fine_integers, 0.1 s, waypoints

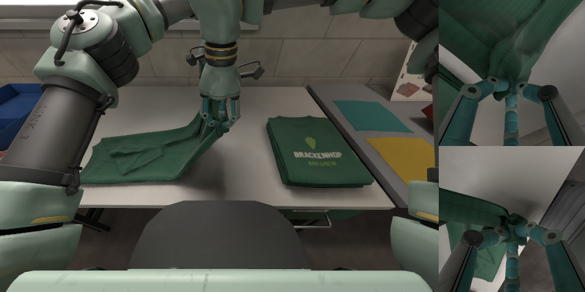R 410 -4 1043, 0 0 -100, -99 15 0, 5, tips 0 -8 145, 10 6 145, -9 6 145. L 588 16 1043, 0 0 -100, 16 99 0, 4, tips 0 6 146, 10 -7 145, -9 -7 146. Base. Head 0 49. Camera 105 0 1296, 66 0 -75, 0 -100 0
40998,-374,104253,20420,-23811,9,461,0,-817,14532,1044,612,14517,-881,596,14501,58757,1603,104294,-2455,-31307,-24,395,0,647,14645,990,-710,14535,-914,-659,14609,0,0,0,2,8497

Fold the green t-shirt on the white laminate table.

40987,-404,104198,20329,-23837,67,3811,0,2263,12241,-2504,-1519,10980,2630,-1570,10950,58754,1554,104253,-2496,-31302,-4,4254,0,-2625,12062,-2541,1462,11079,2808,1615,10798,-705,7152,0,78,8484
